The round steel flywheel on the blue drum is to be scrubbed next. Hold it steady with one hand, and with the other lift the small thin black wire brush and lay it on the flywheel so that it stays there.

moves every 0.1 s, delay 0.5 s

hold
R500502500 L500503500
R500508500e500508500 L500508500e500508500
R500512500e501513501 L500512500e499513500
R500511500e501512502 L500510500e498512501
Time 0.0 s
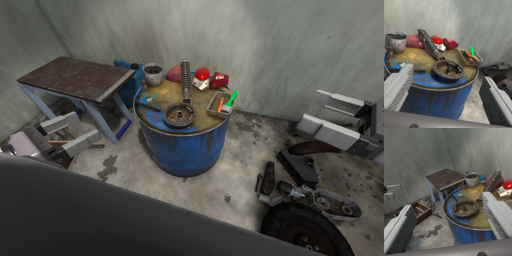C550 R553551304426508566567508574094e592600219 L432572316560515579580499439094e404588205

L500504500
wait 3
R495505506500501499462 L501503506507502511460
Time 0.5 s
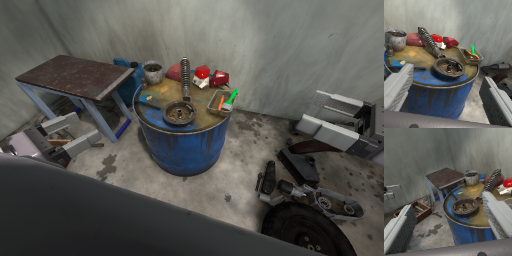C549 R554550303424508565565508575094e594598219 L432572313558515580581499441094e407586201

R490509513499502499500 L504505512514505523460
R486512518498503498500 L507506516518507530460
R484514521498504498500 L508506518519507532500
R482517524498505497500 L508508520520508534473
R481518525498505496500 L508508521521509536500
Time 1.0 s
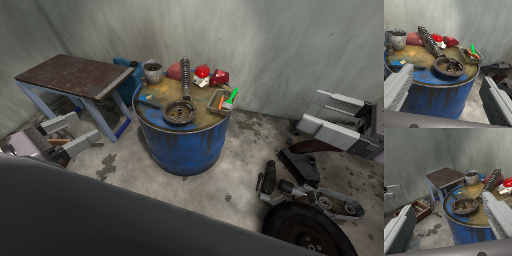C549 R554549304424508565566508575094e594598220 L432571313558515580581501441094e407586201

R480518525497506496500 L508509522521509538500
R480519526497507496500 L509509523522509540500
R480519527496507496500e478504515 L509510525522508542500
R481519526496507496500e476503516 L508510526521506543500
R480519526496507496500 L508510527520506546500
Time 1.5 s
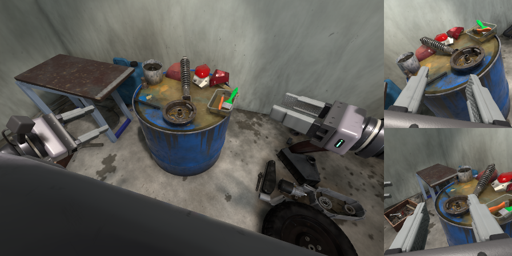C549 R545557314429514570571507570056e590599224 L436574323558521579554563443054e401589211

R481519526496507496500 L507511528519506548500
R480519526495507496500e487497516 L506511529517506549500
R480519526495508496500e496493518 L506511529514506550500
R480519526495508496500e500491519 L506510528511506551500
R480520526496507496500e497490521 L505510528508507552500
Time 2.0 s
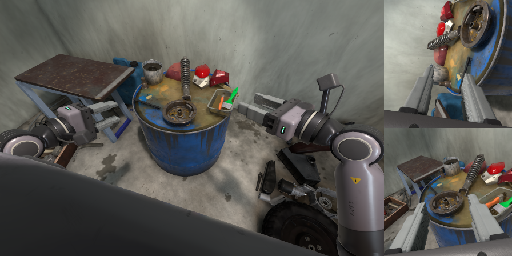C549 R534567328439523576579505561056e580601232 L441579336548531582482595474040e392589227

R481519525496507496500e491491520 L505509527504508551500e501487556
R481518524495507497500e490489521 L505509525500508550500
R482516522496505498500e494487521 L505508522497508545500
R483513519497504498500e508481524 L504507518495507538500
R482512517497504498500e528463535 L504507517493508535500
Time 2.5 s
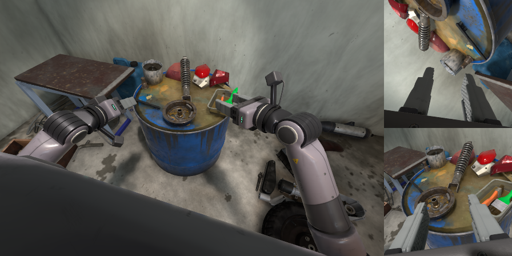C549 R523578342452534581587503550056e574598242 L445585352523542588410544502040e388588250

R484513518496504498500e534446542 L505508518490509537500
R487516519496504499500e520446539 L505508520487511541500
R488516518497504499500e499462528 L505508520483512541500
R486513517497503499500e485478519 L505507519480513540500
R487511515497502499500e482486514 L505507518478514537500
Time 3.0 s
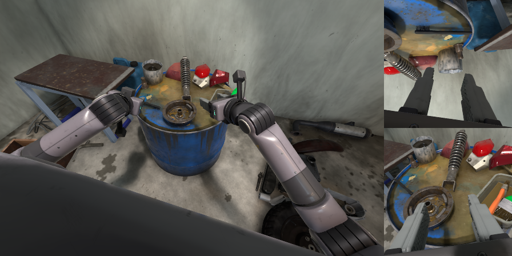C549 R513587354463542583591501540056e572591254 L448590364495552585408465516040e392582277

R489510512498502499500e482492509 L505507516477514534500
R491508510498502499500 L505506514475514531500
R492506507 L505506513474514528500
R495504504 L504506512473515524500
L503505510473515521500
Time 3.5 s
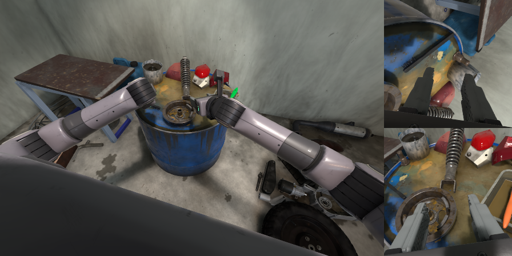C549 R506594364470548583594500534056e577570271 L450594374469561573460422548040e405576296

L503504508474515518500
L503504507475515515500
L502503506477514513500
L502502504479513510500
L502502503483509507500
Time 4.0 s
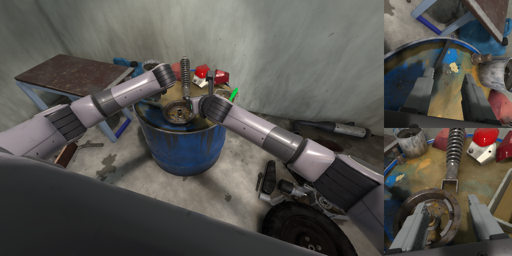C549 R502598368473550582595500532056e570567274 L452598382450569553515447583040e421567308

L502501502489504503500
L501501501494502501500
L500500500
hold
hold
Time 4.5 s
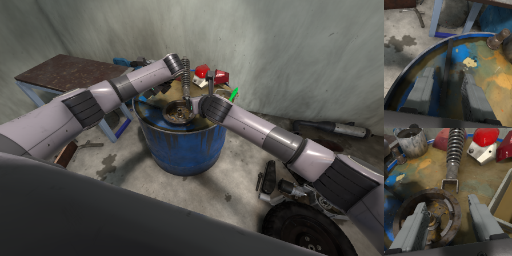C549 R502598368473550582595500532056e570568274 L454600385443574536546492589040e433560314

R499512506 L493515506502498498500
R498525511499501500500e487501501 L485530511504497495500
R497533512e482499503 L482538514504497494500
R497531511499500500500e480499502 L483534513503498495500
R498529510e480500501 L486528511502499497500
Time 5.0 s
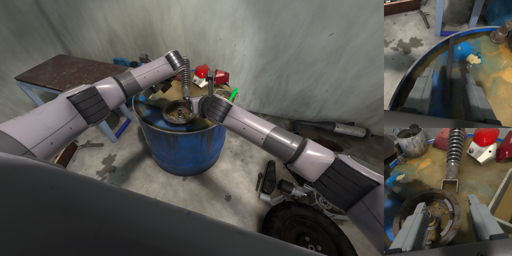C549 R502598368473550582595500532056e570568274 L454600385443576532548500587040e437558314

R498525507e481501501 L489522508
R498517505e485500500 L494511504
R499512503
R500506501
hold
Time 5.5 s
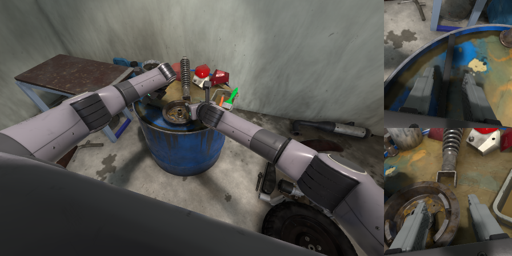C549 R501611373473551582595500531056e563568275 L447615391447578533544492589040e437562313

hold
hold
R500500501500500500460
R500500501500500500460
R500500500500500500460
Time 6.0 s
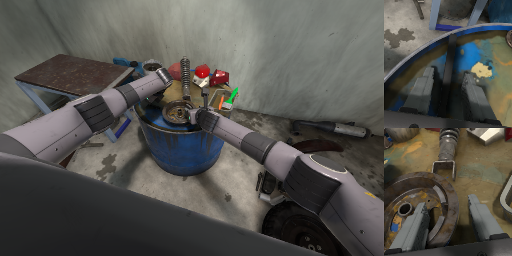C549 R500618375473551582595500531056e555568274 L445619393448578533544492589040e439563312

hold
hold
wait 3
R501502499500500499466
hold
hold
